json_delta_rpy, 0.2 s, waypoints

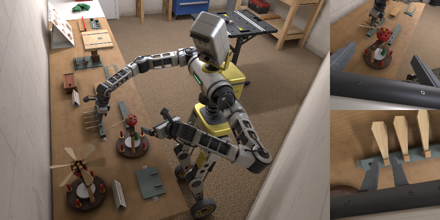R 627 -134 83, 24 1 -97, 3 -100 -1, 26. L 404 217 337, 32 -82 -47, -93 -36 0, 110. Base. Camera 636 944 1101, -26 -70 -67, -95 31 5

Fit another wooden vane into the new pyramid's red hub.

{"right": {"position": {"x": 1.0, "y": -0.4, "z": -22.6}, "rotation": {"roll": -0.1, "pitch": -0.1, "yaw": -0.3}}, "left": {"position": {"x": -0.1, "y": 0.2, "z": -0.3}}}
